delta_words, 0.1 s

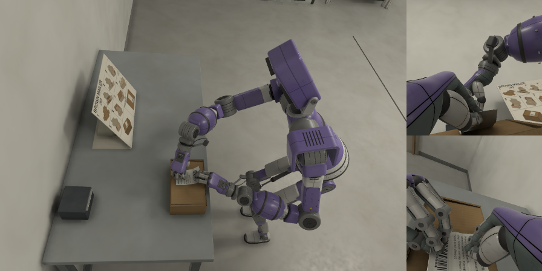R 34 1180 729, 10 100 -1, -41 3 -91, 0, tips 15 44 123, 24 48 124, 4 47 123, -12 49 121. L 105 1161 732, -79 41 45, 52 84 15, 0, tips 15 -40 124, 21 -52 126, 6 -53 125, -12 -45 119. Base. Camera 2054, 8 77 63, 99 -11 0

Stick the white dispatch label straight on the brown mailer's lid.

R right 1 down 9 away 3 tipright 1t506536478i495480489m500492496r500502501 L left 1t500501499i499497499m500498499r500497500 B500500500
